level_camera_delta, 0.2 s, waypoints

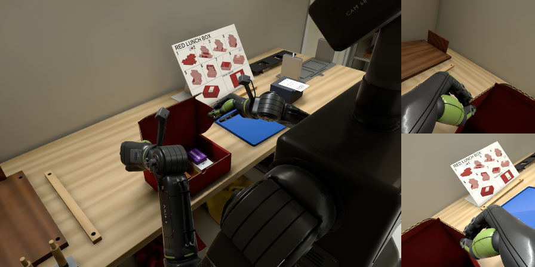R 23 507 830, -84 53 11, 13 -1 99, 0, tips 16 40 124, 20 53 126, 4 51 125, -12 47 121, -27 49 109. L -177 510 659, 2 55 84, 100 0 -3, 0, tips 16 -40 123, 20 -53 125, 5 -52 125, -12 -49 120, -27 -50 109. Base. Camera 1482, -1 58 82, 100 3 0

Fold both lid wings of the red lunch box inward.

R493502488499506500500t501525488i500484493m500492496r500500499l500500500 L513499504500494500500t501476489i500514495m500508496r500500500l500499500 B500500500
